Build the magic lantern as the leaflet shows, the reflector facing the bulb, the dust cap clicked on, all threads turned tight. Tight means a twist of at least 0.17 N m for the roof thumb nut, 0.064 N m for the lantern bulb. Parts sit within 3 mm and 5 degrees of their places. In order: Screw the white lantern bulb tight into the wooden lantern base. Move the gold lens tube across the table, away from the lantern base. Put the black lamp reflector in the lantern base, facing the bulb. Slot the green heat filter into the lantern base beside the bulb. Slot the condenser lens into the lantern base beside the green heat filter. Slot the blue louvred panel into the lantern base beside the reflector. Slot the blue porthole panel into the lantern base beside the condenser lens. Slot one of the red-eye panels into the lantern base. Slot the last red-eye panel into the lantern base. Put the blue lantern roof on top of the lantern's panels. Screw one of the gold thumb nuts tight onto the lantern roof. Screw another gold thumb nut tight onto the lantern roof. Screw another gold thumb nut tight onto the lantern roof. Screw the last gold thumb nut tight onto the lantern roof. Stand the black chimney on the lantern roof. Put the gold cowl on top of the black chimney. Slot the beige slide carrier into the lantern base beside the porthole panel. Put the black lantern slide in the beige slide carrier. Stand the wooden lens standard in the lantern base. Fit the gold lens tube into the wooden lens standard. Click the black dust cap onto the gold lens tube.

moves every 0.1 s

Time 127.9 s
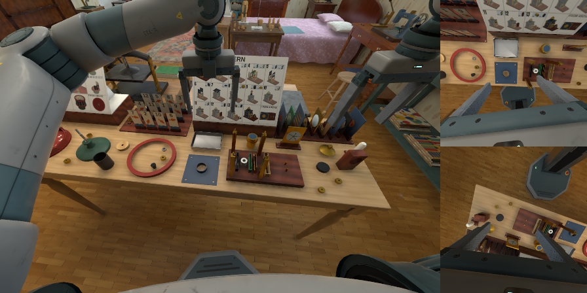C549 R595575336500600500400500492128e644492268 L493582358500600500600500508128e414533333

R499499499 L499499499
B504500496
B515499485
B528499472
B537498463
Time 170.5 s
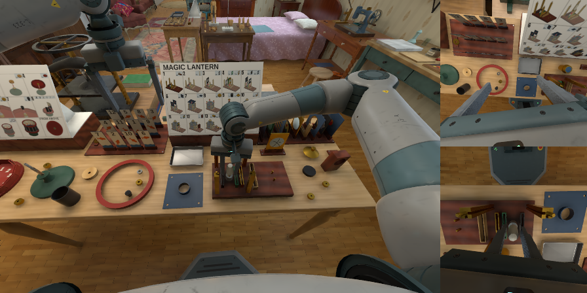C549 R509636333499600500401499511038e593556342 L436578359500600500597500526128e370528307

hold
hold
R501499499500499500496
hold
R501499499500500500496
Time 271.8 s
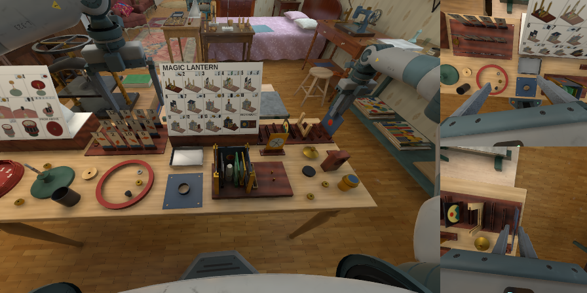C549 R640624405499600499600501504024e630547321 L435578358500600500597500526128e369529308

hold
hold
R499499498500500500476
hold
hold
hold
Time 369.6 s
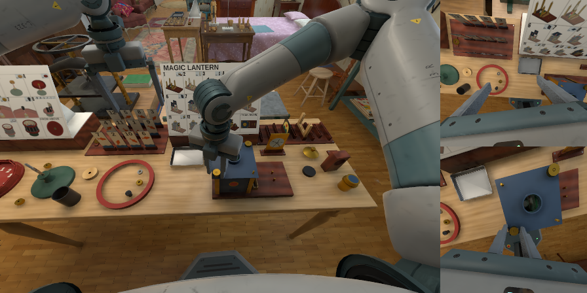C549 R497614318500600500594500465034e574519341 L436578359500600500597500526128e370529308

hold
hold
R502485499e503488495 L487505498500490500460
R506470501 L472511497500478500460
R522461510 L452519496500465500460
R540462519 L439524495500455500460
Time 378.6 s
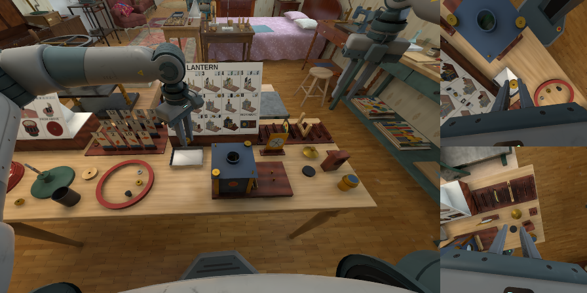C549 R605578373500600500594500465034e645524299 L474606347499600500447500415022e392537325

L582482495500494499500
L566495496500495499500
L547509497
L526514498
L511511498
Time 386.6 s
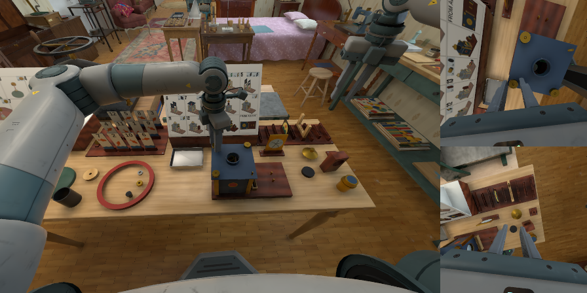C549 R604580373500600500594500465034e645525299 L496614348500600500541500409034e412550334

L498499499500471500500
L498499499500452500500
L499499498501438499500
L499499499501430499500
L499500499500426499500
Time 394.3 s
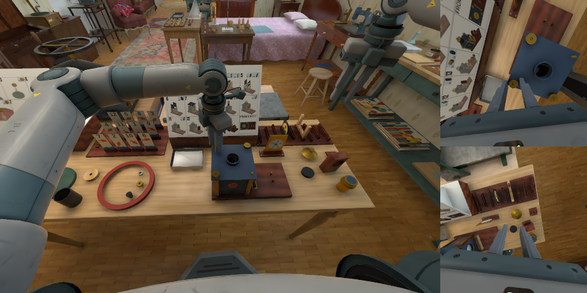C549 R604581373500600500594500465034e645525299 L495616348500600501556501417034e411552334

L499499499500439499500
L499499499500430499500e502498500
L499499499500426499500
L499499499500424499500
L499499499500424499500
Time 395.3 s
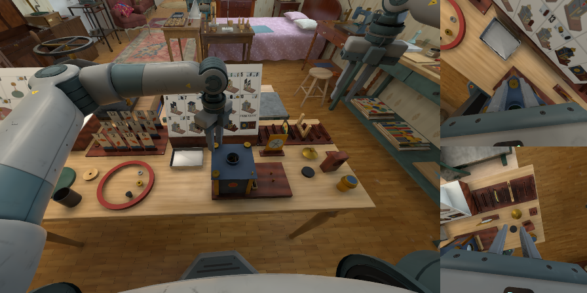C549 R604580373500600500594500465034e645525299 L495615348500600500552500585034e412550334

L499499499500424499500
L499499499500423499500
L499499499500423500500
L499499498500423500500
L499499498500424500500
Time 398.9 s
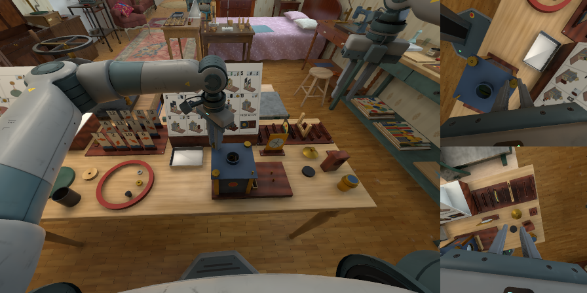C549 R604579373500600500594500465034e645525298 L495614348500600501435500576022e411548334

L499499498500577501500
L499499498500577501500
L498499499500577501500
L498499499500576501500
L498499499500576501500
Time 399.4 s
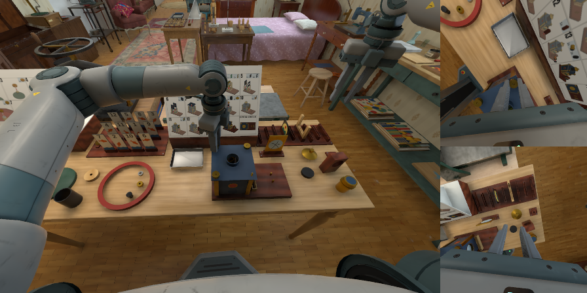C549 R604581373500600500594500465034e645526299 L495616348500600500542500591022e411551334

L498499499500576501500
L499499499500577501500
L499499499500577501500
L499499499500577501500
L499499499500576501500
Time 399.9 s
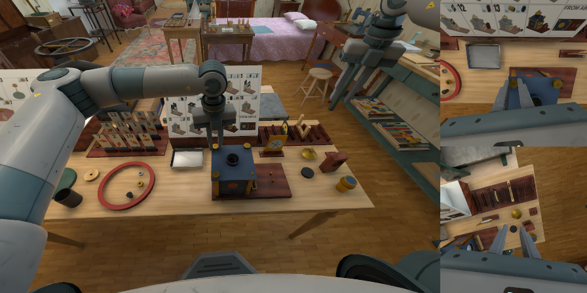C549 R604581373500600500594500465034e645526299 L495616348500600500598500519022e411552334

L499499499500576501500
L499499499501576501500
L499499499501575501500
L499499499501568501500
L499499499501557501500
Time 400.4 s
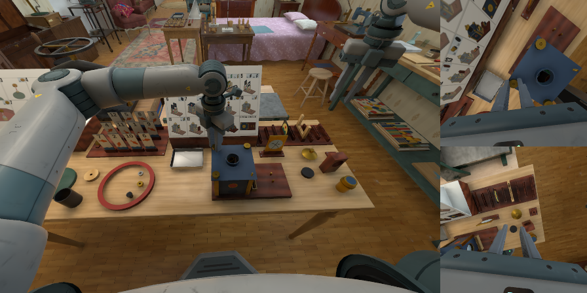C549 R604581373500600500594500465034e645526299 L495616348500600500562500421022e411552334

L499499499500538501500
hold
L499499499500508500500
hold
hold
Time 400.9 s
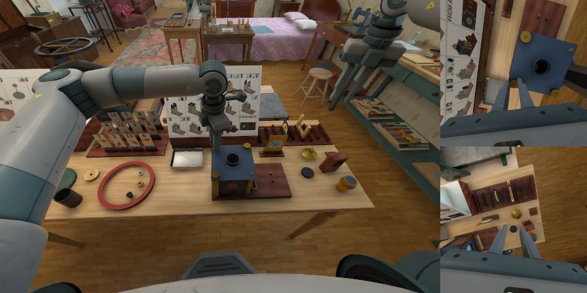C549 R604581373500600500594500465034e645526299 L495616348500600500541500409022e412552334

hold
L499499499500500500512
hold
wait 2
L499499499501498500500
L499499499501487500500
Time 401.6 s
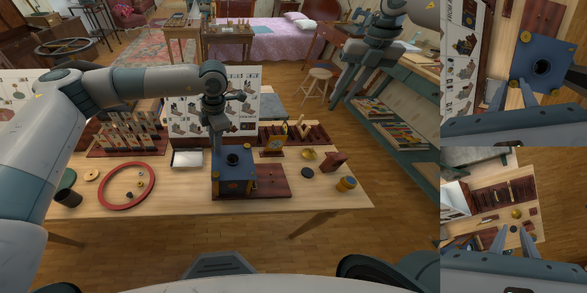C549 R604581373500600500594500465034e645526299 L495616348500600500540500409034e412552334

L499499499500473500500
L499499499500456499500
L500499498500443499500
L499499498500435499500
L499499498500431500500
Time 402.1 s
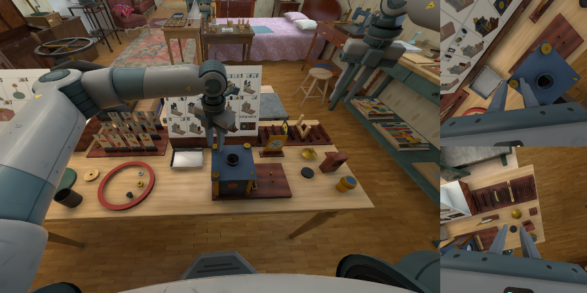C549 R604581373500600500594500465034e645526299 L495616348500600500584500445034e412553334

L499499499500430500500
L499499499500429500500
L499500499500429499500
L499500499500429499500
L499499499500429499500
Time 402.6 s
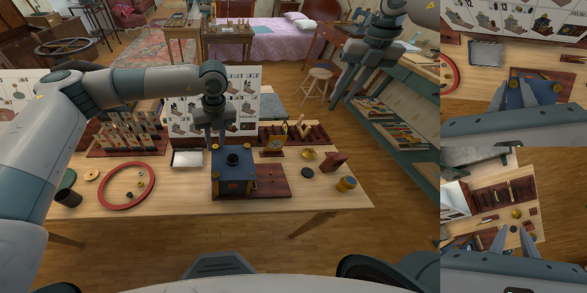C549 R604581373500600500594500465034e645526299 L495616348500600500596500528034e412553334

L499499499500429500500e501497501
L499499499500429500500
L499499499501429500500
L500499499501429499500
L500499498501429499500
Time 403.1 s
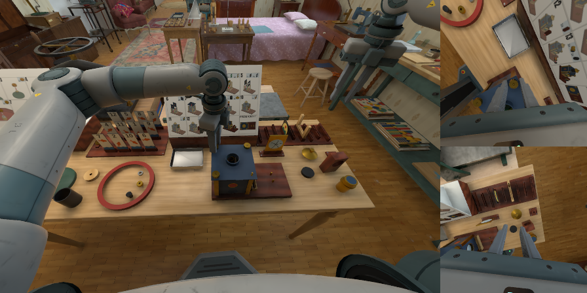C549 R604581373500600500594500465034e645525299 L495616348499600500531500595034e412552334

L499499498500429499500
L499499499500429499500
L499499499500430499500
L499499499500430499500
L499499499500429500500
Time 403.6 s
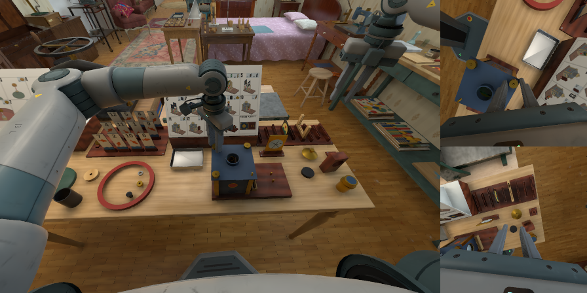C549 R604581373500600500594500465034e645525299 L495616348500600500433500574034e411552334

L499499499500429500500
L499499499500429500500
L499499499500431500500
L499499499501438500500
L499499499501448500500
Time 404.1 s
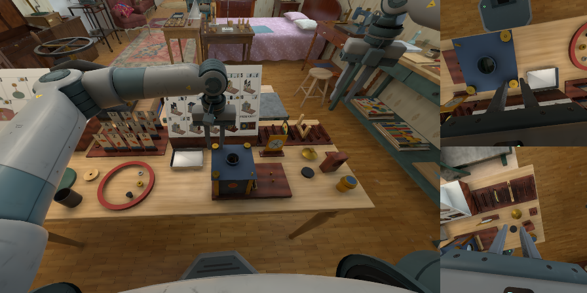C549 R604581373500600500594500465034e645525299 L495616348500600500401500489034e412553334

L499499498501465500500
hold
hold
L499499499500498499466
hold
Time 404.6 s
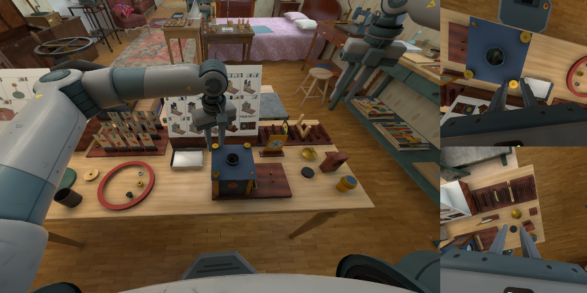C549 R604581373500600500594500465034e645525299 L495616348500600501409500459023e412553334

hold
L499500499500500500500
L499500499500502500500
L499500499500514500500
L499500499500528500500
L499500499500547500500
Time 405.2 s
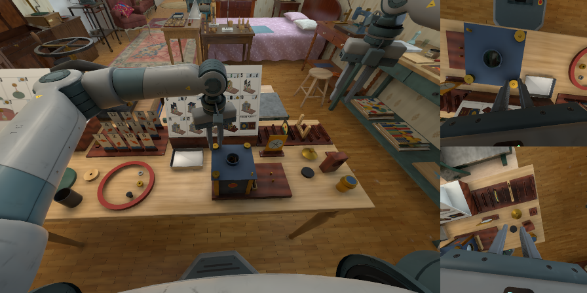C549 R604581373500600500594500465034e645525299 L495616348500600501405500470022e412553334

L499500499500560501500
L499500499500569501500
L499500499500573501500
L499500499500574501500
L499500499500575501500e501496501
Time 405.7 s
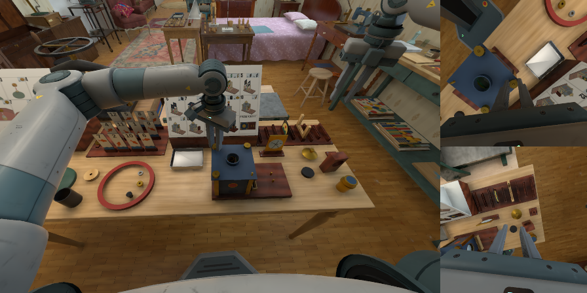C549 R604581373500600500594500465034e645525299 L495616348500600500423500564022e412553334

L499500499500575501500
L499500499500575501500
L499500499500575501500
L499500499500575501500
L499500499500575500500
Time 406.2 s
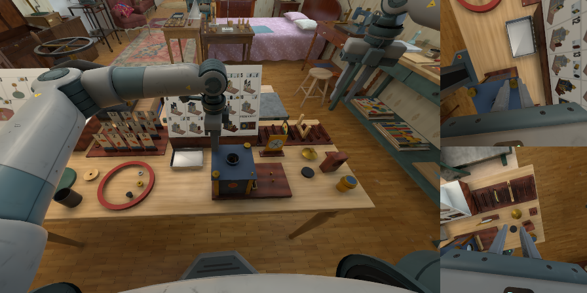C549 R604580373500600500594500465034e645525299 L495616348500600500514500599022e412552334

L499500499500575500500
L499500499500575500500
L499500498500575501500
L499500498500575501500
L499500498500575501500
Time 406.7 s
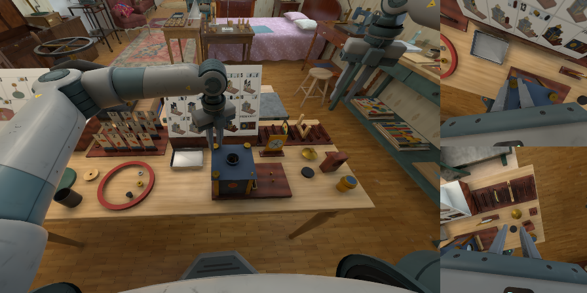C549 R604581373500600500594500465034e645525299 L495616348500600501591500541022e411552334

L499499498500576501500
L499499499500576500500
L499499499500576500500
L499499499500574500500e500498500
L499499499500566501500
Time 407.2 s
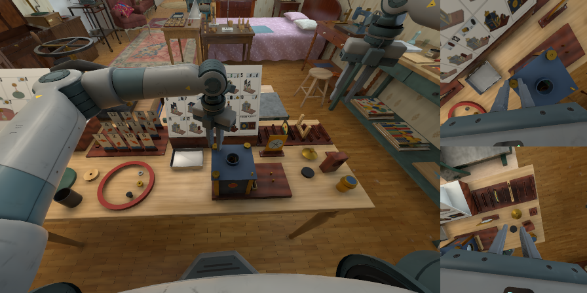C549 R604580373500600500594500465034e645525299 L495616348500600500588500452024e411553334

L499499499500556501500
L499499499500537500500
L499499499500521500500
hold
hold
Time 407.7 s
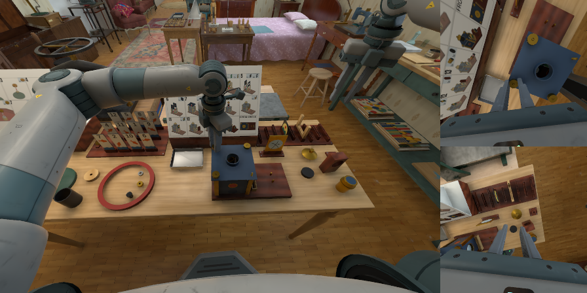C549 R604581373500600500594500465034e645526299 L495616348500600500553500415023e412553334

hold
hold
L499499499501499500512
hold
hold
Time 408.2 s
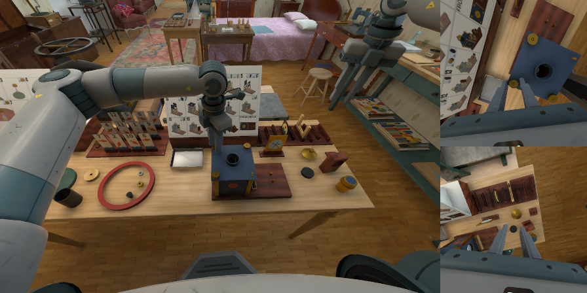C549 R604581373500600500594500465034e645526299 L495616348500600500553500415034e412553334

L499499499500500500500
hold
hold
hold
L498484498500499500500
L493471497500496500500
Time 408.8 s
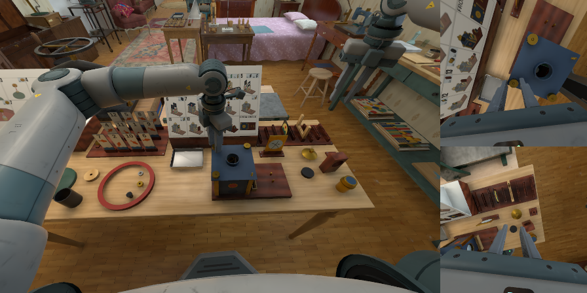C549 R604581373500600500594500465034e645526298 L495615348500600500554500416034e412552334

L473470493500484500500
L451480488500470500500
L432494485500458499500
L422504483500452499500
L419510483500449499500
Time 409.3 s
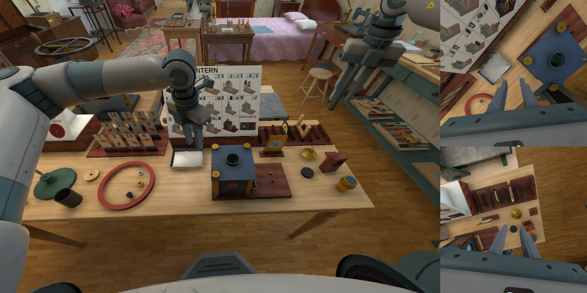C549 R604581373500600500594500465034e645526299 L474609343500600501585500448034e394548327

L419512482500448500510e427506457
L419513482499448500500e430506452
L418513481499448500500e433506447
L418513481499448500500e435508442
L417513481499448500500e440507437
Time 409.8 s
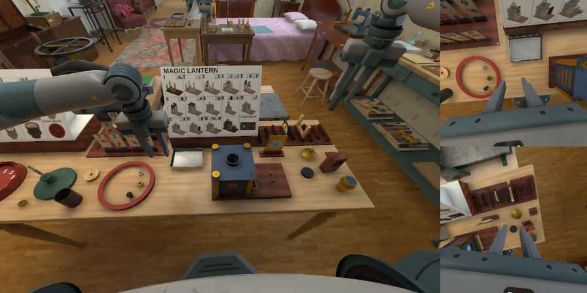C549 R605581373500600500594500465034e645526299 L443615337500600501599499516044e366551308

L418513482499448500500
L418513482500448500500
L418513482500448500500
L418513481500449500500
L418513482500449500500
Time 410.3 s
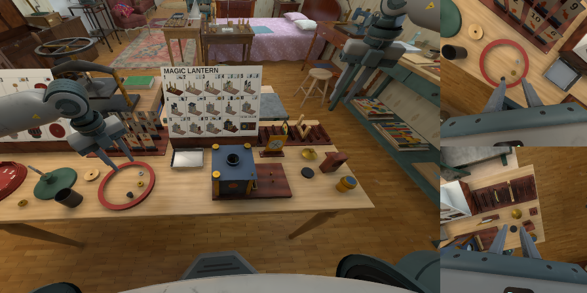C549 R605581373500600500594500465034e646526299 L411620330501600501564499577044e345554280

L418513482500449500500
L419513482500448500500
L418512482500448500500
L419513482500448501500
L418512482500448501500
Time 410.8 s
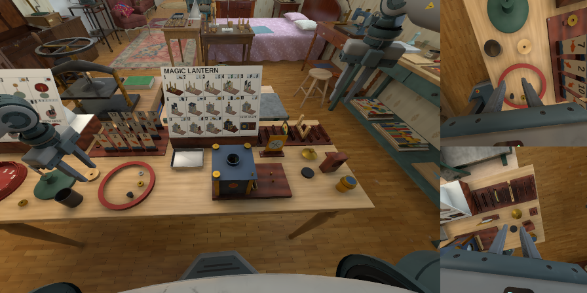C549 R605581373500600500594500465034e646526299 L379626324501600501498499600044e335555252

L418513482500448501500
L418512482500448500500
L418513482500449500500
L419512482500449500500
L419513482500449501500
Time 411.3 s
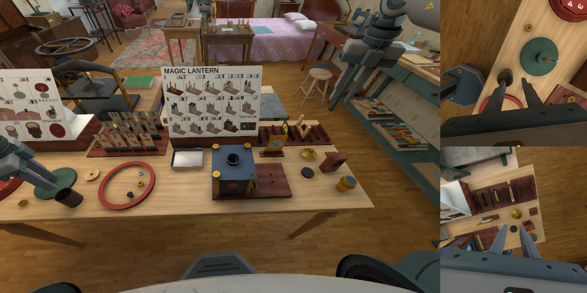C549 R605581373500600500594500465034e646526299 L347631317501600500434500575044e333554235

L419512482500448501500
L419513482500448501500
L420514483500449501500
L427523484500454501500
L438533487500460501500
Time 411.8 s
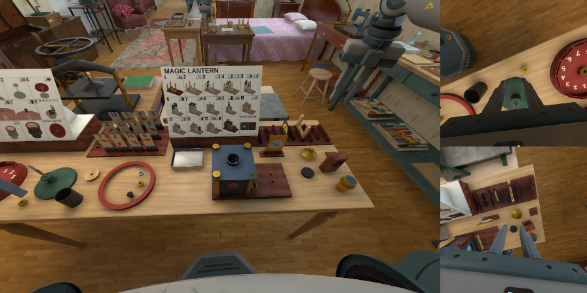C549 R605581373500600500594500465034e646526299 L316638311501600500401501516044e333553229

L457540490501472501500
L475539495501484501500
L489528498501493501500
hold
hold
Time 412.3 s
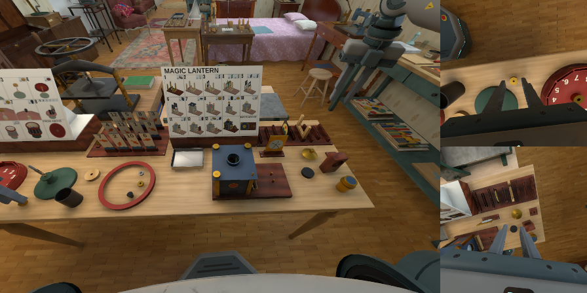C549 R605581373500600500594500465034e646526299 L307650309501600501400501496044e333555232

hold
hold
hold
L501499499
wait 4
L502498500
hold
hold
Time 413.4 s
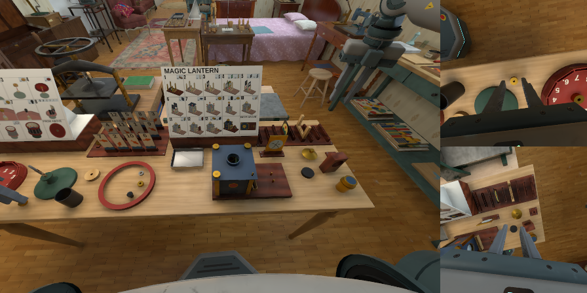C549 R605581373500600500594500465034e646526299 L307650309500600501400500496044e333555232

hold
hold
L501506500
L500512500
L500517499499500500500
L500517499
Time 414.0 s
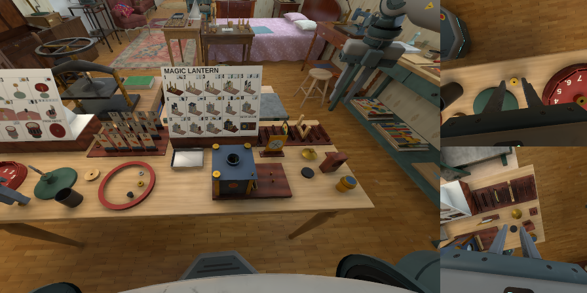C549 R605581373500600500594500465034e646526299 L307653309500600501400500496044e333556233

L501513499
L501507499
hold
hold
L500499499500500500460
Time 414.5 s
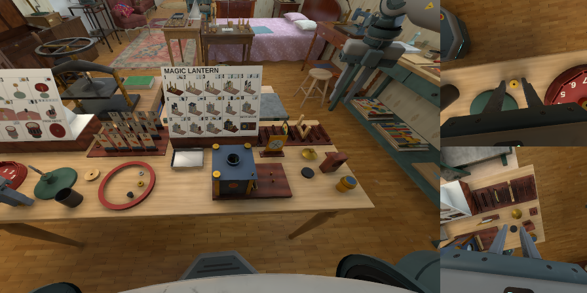C549 R605581373500600500594500465034e646526299 L307657309500600500400500496044e333557235

L500499499500500500460
L501499499500500500460
hold
hold
hold
L502483499
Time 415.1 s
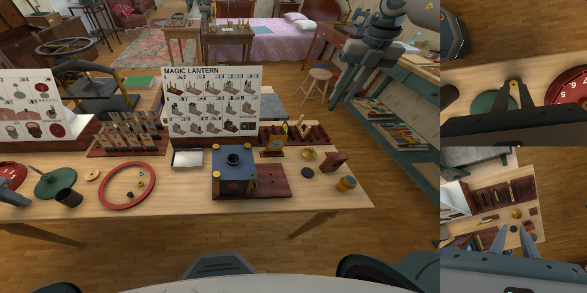C549 R605581373500600500594500465034e646526299 L307657309500600500400500496023e333557235

L507467500
L522452500501498500500
L541448501500496500500
L560457500500494500500
L574467501500493500500
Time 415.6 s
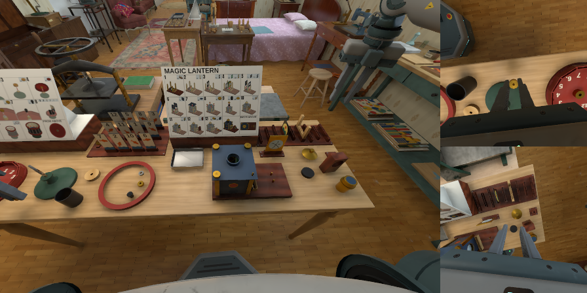C549 R605581373500600500594500465034e646526299 L317642310500600501400500493023e333553228

L581476501500492500500
L585480502500492499500
L586482501499491499500
L587483501499491499500
L587483501499491499500
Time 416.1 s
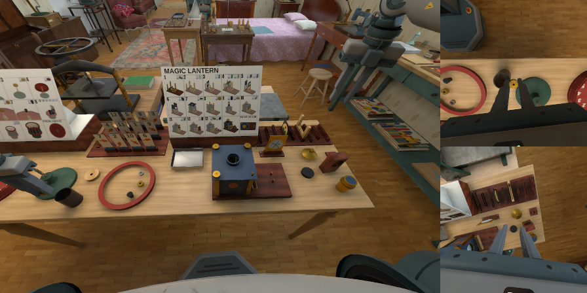C549 R605581373500600500594500465034e646526299 L349634311499600500402499482023e333552228

L587483501500492499500
L586483501500492499500
L587482501500492499500e503510547
L587482501500491498500e506509555
L587482501499491499500e510509566
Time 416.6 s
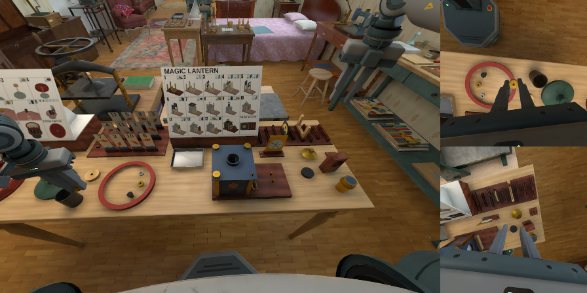C549 R605581373500600500594500465034e646526299 L383627312499600501404499470023e334556242

L586483501499491499500e514510572
L586483501499492499500e521511580
L586483501500492499500e528508585
L585482501500492499500e537506589
L585482501500491500500e545503593
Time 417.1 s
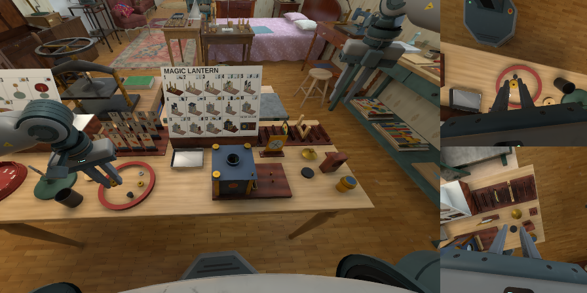C549 R605581373500600500594500465034e645526299 L416621313499600500409500459023e342559273

L585482500500491499500e555500592
L585483500500491499500e564498590
L585482500499492499500e570494585
L585482501500492499500
L585483501500491499500
